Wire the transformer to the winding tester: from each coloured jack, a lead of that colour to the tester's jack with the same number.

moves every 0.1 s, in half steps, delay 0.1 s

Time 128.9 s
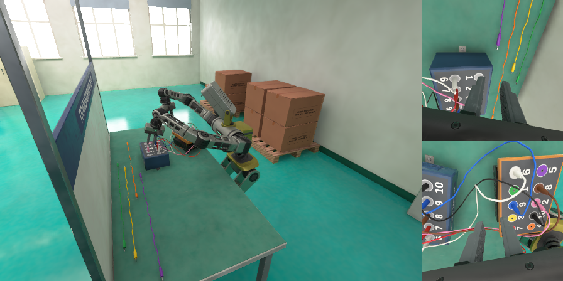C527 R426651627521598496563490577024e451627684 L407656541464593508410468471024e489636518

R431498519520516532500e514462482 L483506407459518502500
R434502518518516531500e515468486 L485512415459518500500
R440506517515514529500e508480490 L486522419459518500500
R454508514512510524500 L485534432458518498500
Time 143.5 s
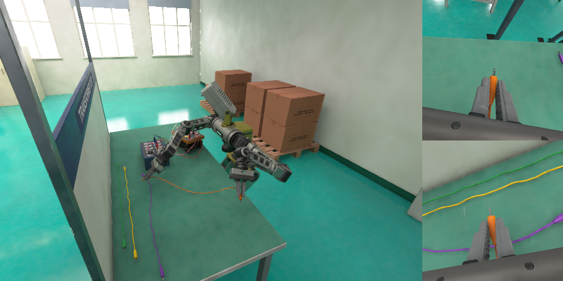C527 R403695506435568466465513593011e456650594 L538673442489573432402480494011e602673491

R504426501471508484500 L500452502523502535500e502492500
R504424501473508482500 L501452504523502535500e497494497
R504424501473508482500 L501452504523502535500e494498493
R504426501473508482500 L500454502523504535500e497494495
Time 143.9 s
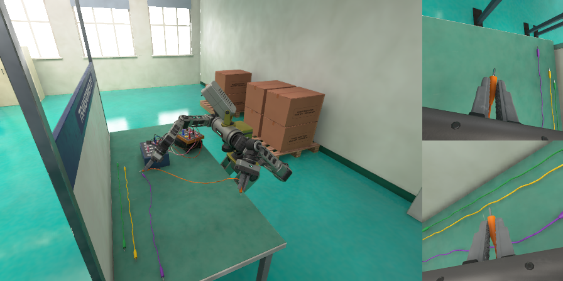C527 R404682506439567458473532591011e452642601 L538663443470577444409459491010e602672491

R504424501474508480500 L499452502523504535500e497490495
R504424501474510480500 L499452502523502535500
R504426499474510480500 L500454502525502535500
R504426501474508480500 L500454502525504535500
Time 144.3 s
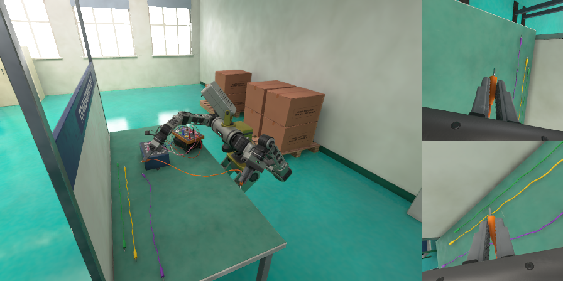C527 R406664506447566447486555583011e451637605 L537652444446574460425436483010e601670489

R506426500474508480500 L501452504525504535500
R504424501476508479500 L499452504527504533500
R504426499476508479500 L500452502527504533500
R504430499476506479500 L500456502524504531500
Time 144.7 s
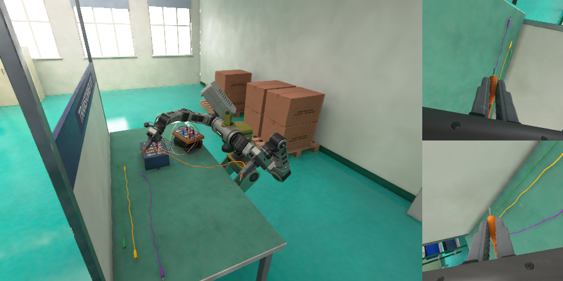C527 R407650506452564439499569573011e451633607 L538643445429566473440425472010e598669487

R504436501479506481500 L500460502521504528500
R502450501484504485500 L500468502517504520500
R504466499489502490500 L500478500514502515500
R502484500 L500490500
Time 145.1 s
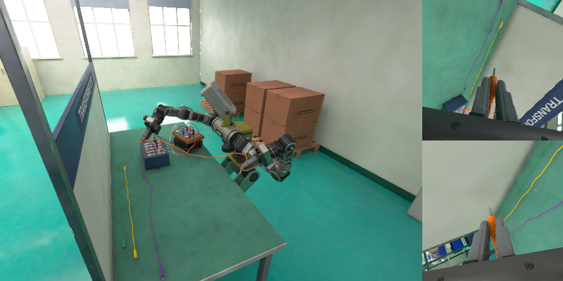C527 R408635507459560431513579560011e452629607 L538634445416553486456419460010e596667485

hold
hold
hold
hold
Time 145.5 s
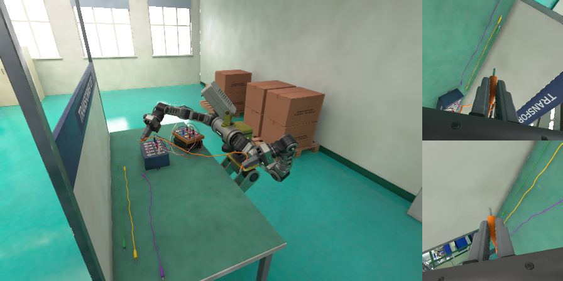C527 R408632507460559430516580558011e453629607 L538632445414549489460419457010e596667485

hold
hold
L500502500
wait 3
B499500498
B498500490
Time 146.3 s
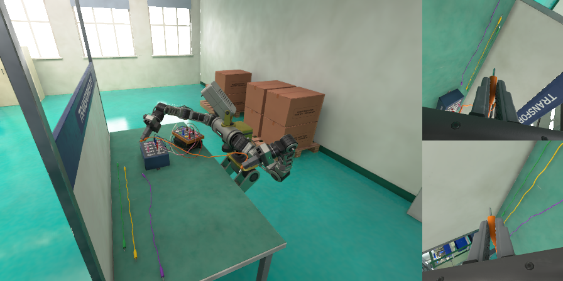C527 R408632507460559430516580558011e453629607 L538632445414549489460419457010e596667485

B496500478
R499500502500502500500 L498500501 B494500466
B491500455
R499498503 L498500501 B490501446
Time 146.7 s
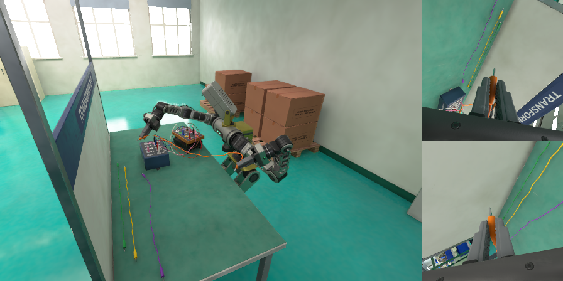C527 R404632515456559432520580557011e455629613 L530632446413549494457419459010e590667483

B488501438
R498500501 L498500501 B487501431
L498498501 B486501425
R499500503 B486501422
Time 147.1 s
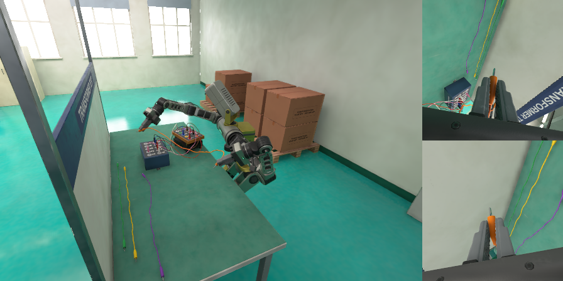C527 R395632543444559442530580552011e463629630 L506632452413549510451419468010e573667478

B485501421
B485501421
B485501423
B486501427
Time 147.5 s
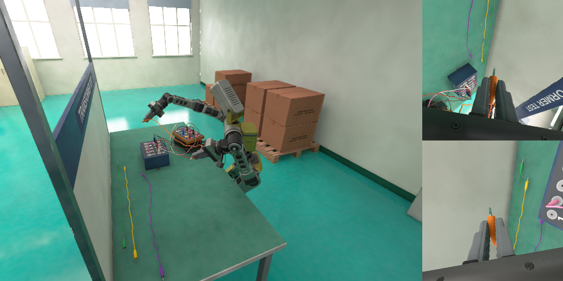C527 R392632582432559456541580544011e478629650 L478632467418549530444419480010e549667476

B488501432
B489501439
B490500447
R500500497 L503500500 B492500457
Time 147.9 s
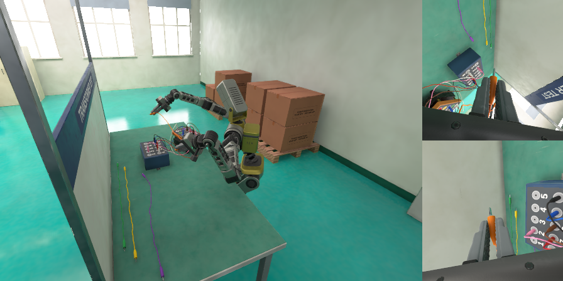C527 R395632611425559469548580535011e494629664 L459632483425549544442419491010e528667479

L503500500 B494500468
B496500480
R500500496 L502500497 B498500491
L502500497 B500500491
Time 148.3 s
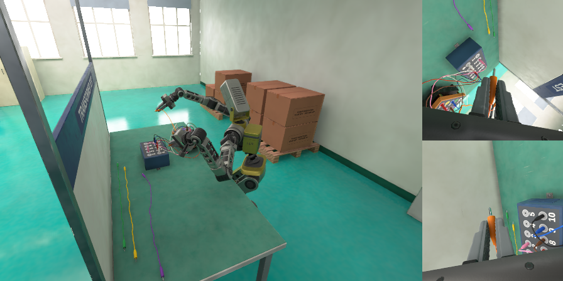C527 R400632630422559479552580529011e503629669 L449632495431549553441419498011e519667482

B501500479
L499500502 B500500461
R500500504 L497498505 B500500446
R503500504 B500500437
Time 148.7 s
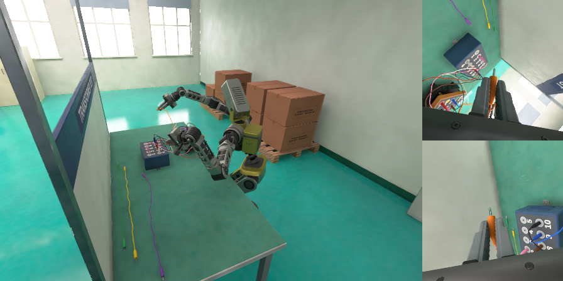C527 R402632637421559483554580527011e507629673 L444632499433549556441419500011e511667485

R501500503 B500500432
B500500431
B500500436
B500500446
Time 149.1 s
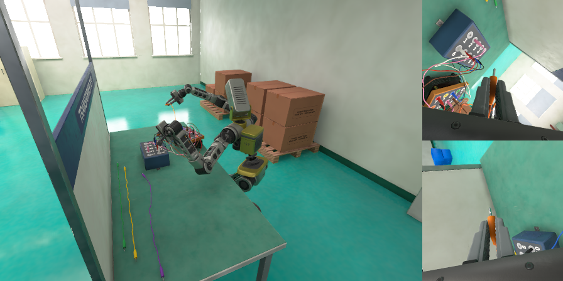C527 R411632667419559498558580516011e522629683 L427632524445549568442419512011e489667497

B500500459
R498500498 B500500474
L500500498
R499500496 L501500496
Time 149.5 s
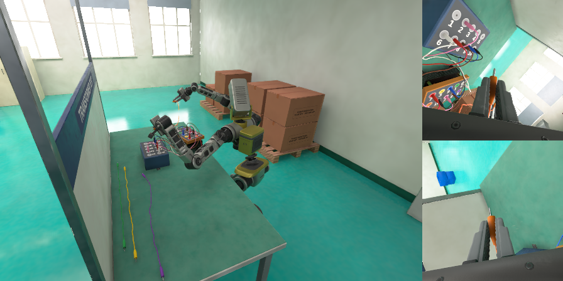C527 R423632690420559510559580507011e533629687 L416632547456549575445419521011e476667508

hold
L500500498
R500500500
hold
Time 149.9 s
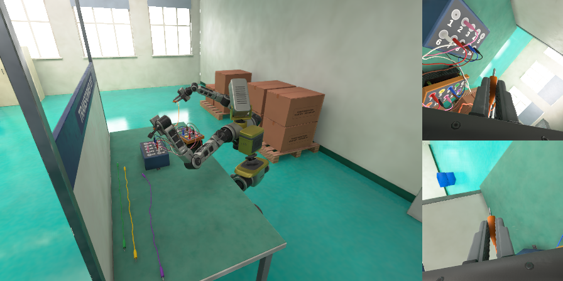C527 R423632689420559510560580507011e533629687 L416632546456549575445419521011e476667508

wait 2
E509500
E530500
E560500
E592500
E620500
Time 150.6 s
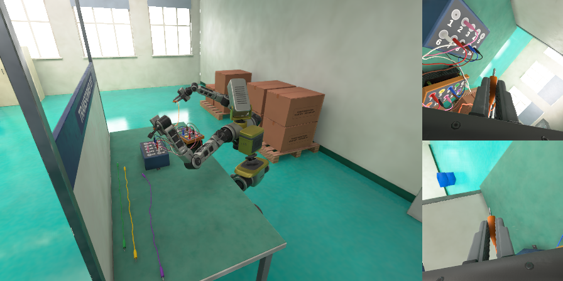C527 R423632689420559510560580507011e533629687 L416632546456549575445419521011e476667508

E642500
E656500
E660500
E655500
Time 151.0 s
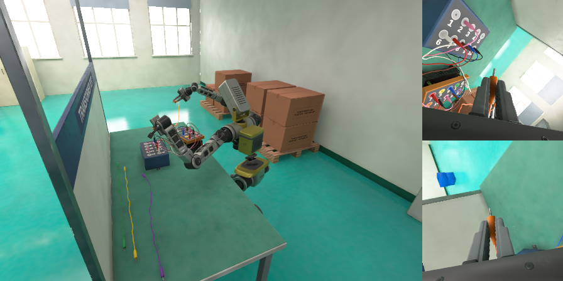C527 R423632689420559510560580507011e533629687 L416632546456549575445419521011e476667508

E640499
E618499
E587500
E553500
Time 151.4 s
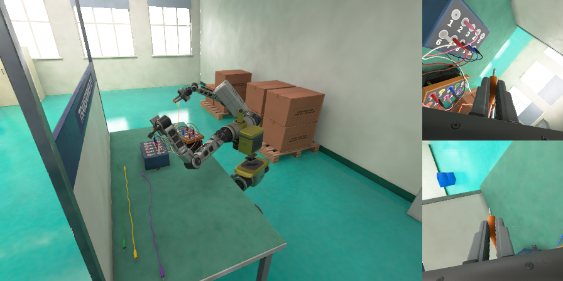C527 R423632689420559510560580507011e533629687 L416632546456549575445419521011e476667508

hold
hold
hold
hold
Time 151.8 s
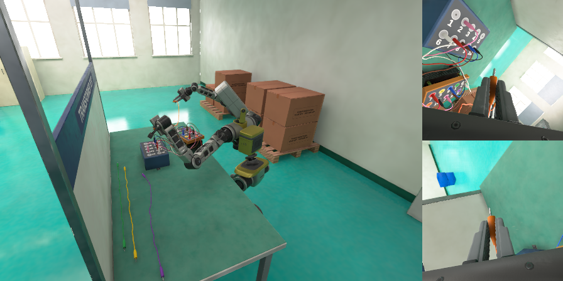C527 R423632689420559510560580507011e533629687 L416632546456549575445419521011e476667508

hold
hold
R519498475490502497500 L489498513498500494500
R543496448476504493500 L478496529499498490500
R564492421465506488500 L467494546497496484500
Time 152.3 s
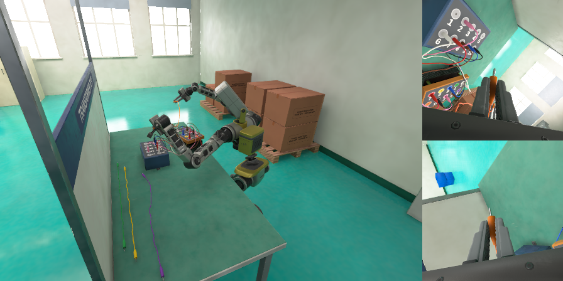C527 R424632687420560509560580505011e534628688 L415632547457550575443420521011e475666508

R579492404457508484500e533480528 L461494554497496480500
R588490393453510479500e531476520 L457494560495496478500
R590492391453510477500e525480513 L457494560495494478500
R588492391453510477500e521486511 L457492560495494478500
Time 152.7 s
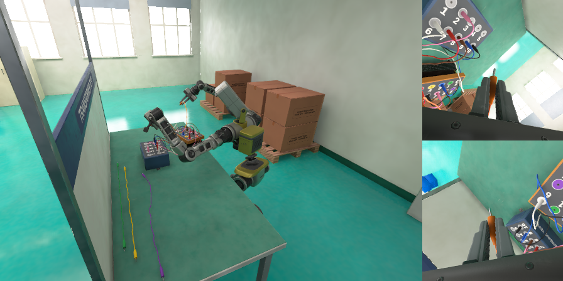C527 R440630668427568495567571479011e540625694 L407630558463558573432430521011e468659514

R588492391453510477500e516488507 L453494562495494478500
R586494394455512476500e512490505 L444498577494492472500
R582502398457512476500e508494504 L435504589490492465500
R573520410459512476500e503506510 L435522589488492461500
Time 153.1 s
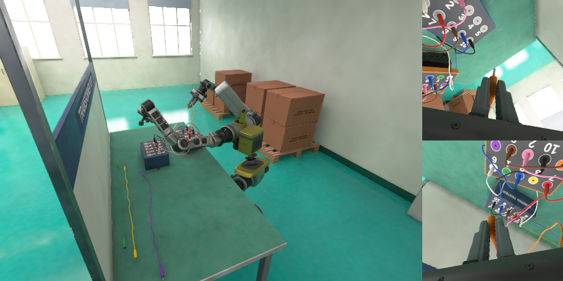C527 R460629643439575475574544450011e544622696 L395629574473568568417448520011e457649526

R564540423461510474500e501520516 L442548579488492459500
R545564442465508476500e499534524 L455580558488494459500
R528586461471508478500 L472604537488498459500
R515600479475506483500 L483622519490500463500
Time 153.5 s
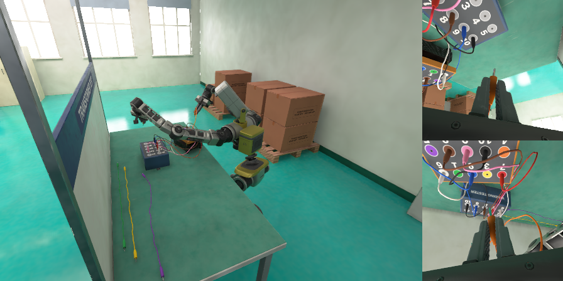C527 R472637629448576461575520437011e545625699 L385639589491578561406473520011e448638547

R509606490481506485500 L491628510490502467500
R504608496487504489500 L498622502493502476500
R502606496492502494500e503552522 L500610500497502486500
R502586498 L500586498
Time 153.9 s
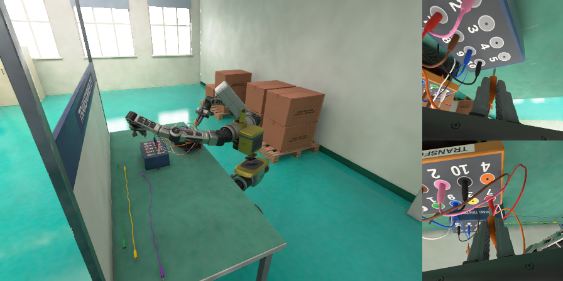C527 R474662626454575452573501432011e544639705 L383668591512582555402499522011e444645554

R502558500 L500558500
R500528500 L500528500
R500510500
hold
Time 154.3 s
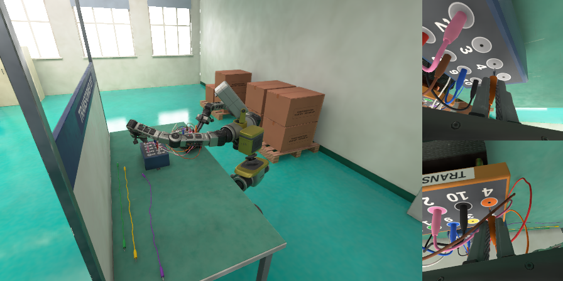C527 R474673626455575451573500432011e544645708 L383679592513582555403500522011e444653550

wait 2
R500506500 L500506498
R498512500 L502510496
R498512498 L502512496
R500510498 L500510500
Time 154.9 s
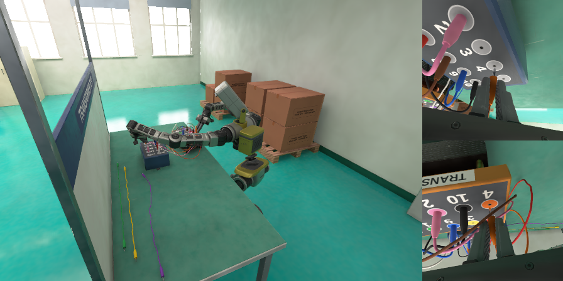C527 R474674626455575452573500432011e544646708 L383680591513582555403500522011e445654549

R502512500 L500510502
R500512502 L500512500
R500514500 L500516500
R498514500 L500520500e502500494
